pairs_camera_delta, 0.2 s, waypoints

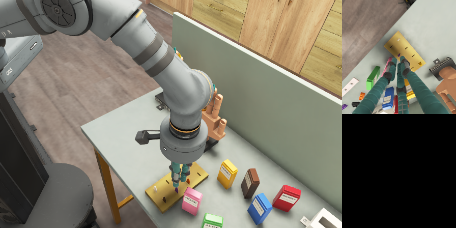R 18 167 672, -5 70 71, -64 -57 52, 13. Base. Camera 682, 4 -70 -71

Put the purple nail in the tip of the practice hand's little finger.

position x=+0 y=+6 z=+6 rotation rx=-0.1 ry=+0.1 rz=-0.1 | base forward=+0 left=+0 turn_left=+0.0
